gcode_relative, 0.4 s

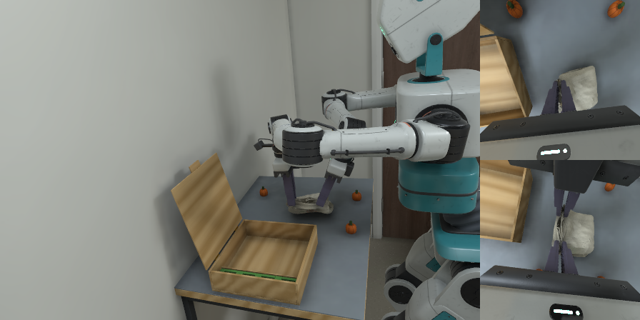R 358 99 77, 40 -4 -92, 5 -100 6, 7. L 451 109 76, -3 -6 -100, 5 -100 6, 8. Base. Camera 125 1075 609, 43 -84 -34, -90 -40 -14

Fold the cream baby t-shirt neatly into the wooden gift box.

T1 G91 G1 X1.9 Y-19.1 Z30.0 A2.3 B-1.0 C0.0 S4.1
T2 G91 G1 X1.2 Y-19.6 Z29.5 A2.3 B-0.4 C0.0 S7.4
